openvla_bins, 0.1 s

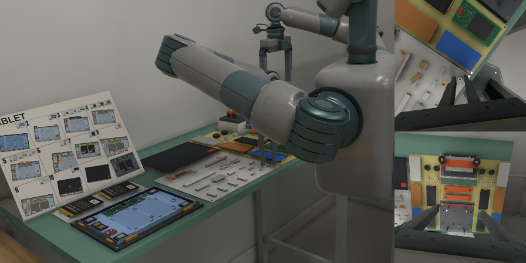R 307 -195 1733, 8 95 29, 76 -25 60, 128. L 228 94 1443, 8 95 29, 100 -7 -6, 24. Base. Camera 548, -8 -95 -29

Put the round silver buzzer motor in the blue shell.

128 128 128 128 128 128 255 128 128 128 128 129 128 48 128 128 128
